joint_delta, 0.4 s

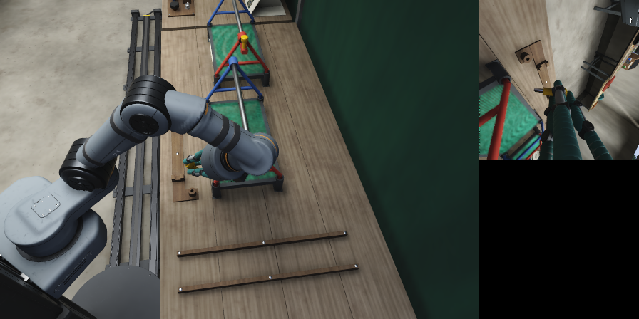R joints 8 56 35 93 -17 113 7, 404 -170 171, 4 70 -71, -92 30 25, 21. Torso joints 704. Base. Camera 7 -566 944, 51 31 -81, 53 -85 1

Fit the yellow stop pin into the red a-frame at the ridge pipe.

R652478573471551697477479 B500500500
